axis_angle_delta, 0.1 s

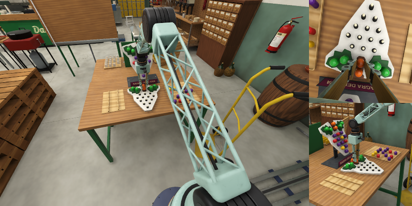R 1011 71 894, 0 0 -100, 0 100 0, 33. Camera 59 191 1591, 69 -17 -70, -23 -97 0

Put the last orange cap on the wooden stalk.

position: 0.0 0.0 -0.5; gripper: 4.3
